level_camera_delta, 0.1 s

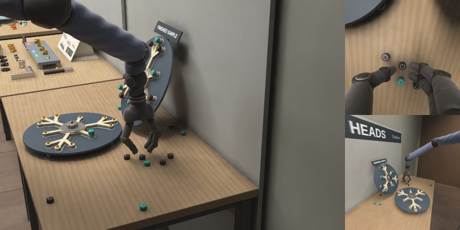R -126 773 1545, 3 100 1, 91 -3 40, 30, tips 0 -27 176, 15 25 178, -15 25 178. Base. Camera 822, -1 39 92, 100 2 0

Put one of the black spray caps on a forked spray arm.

R500520500500500500501t500500500i500501500m500500500 B500500500
